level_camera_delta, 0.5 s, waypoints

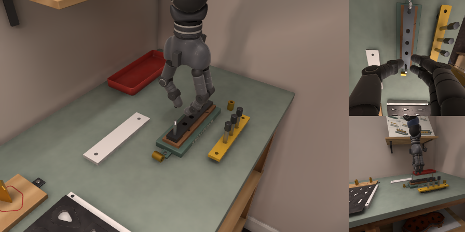R 41 428 589, 2 100 -2, 84 -3 -54, 15, tips 0 -19 176, 15 19 177, -15 19 177. Base. Camera 1403, 2 62 78, 100 -4 0

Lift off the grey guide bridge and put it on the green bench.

R524550536501500500504t500497501i500501501m500502501 B500500500
